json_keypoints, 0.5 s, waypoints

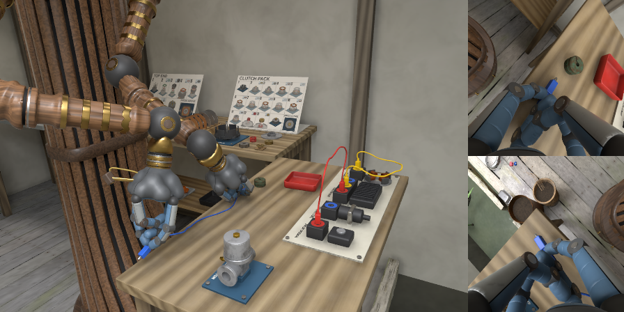R 452 -336 855, 1 -34 -94, 3 94 -34, 0, tips 0 32 116, 10 0 174, 1 -8 151, -10 0 175. L 461 68 814, 2 64 -77, 3 77 64, 0, tips 0 -32 116, 10 0 174, 0 9 151, -10 0 175. Base. Camera 1027 -839 1323, -51 79 -34, 85 53 -5
{"right": {"points": [450.6, -295.6, 968.1, 451.2, -345.8, 858.7, 451.8, -327.0, 851.9], "thumb": [0.0, 32.2, 116.4], "index": [10.1, 0.1, 174.3], "middle": [0.6, -8.3, 150.6], "ring": [-9.9, 0.2, 175.0]}, "left": {"points": [458.6, -8.7, 906.6, 461.2, 75.8, 820.8, 460.7, 60.4, 808.0], "thumb": [0.0, -31.9, 116.5], "index": [10.1, -0.2, 174.4], "middle": [0.0, 8.6, 151.2], "ring": [-10.1, 0.2, 174.8]}, "base": [0.0, 0.0, 0.000]}

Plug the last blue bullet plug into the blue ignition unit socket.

{"right": {"points": [452.8, -288.9, 993.3, 453.5, -339.1, 883.8, 454.1, -320.3, 877.1], "thumb": [0.0, 33.9, 121.4], "index": [-10.1, 0.2, 158.9], "middle": [0.1, -19.1, 141.0], "ring": [9.6, 0.4, 160.6]}, "left": {"points": [460.3, -8.9, 933.0, 462.8, 75.3, 846.9, 462.4, 59.9, 834.2], "thumb": [0.0, -33.9, 120.7], "index": [-8.8, 0.3, 160.5], "middle": [0.0, 21.3, 138.6], "ring": [9.7, -0.2, 160.9]}}
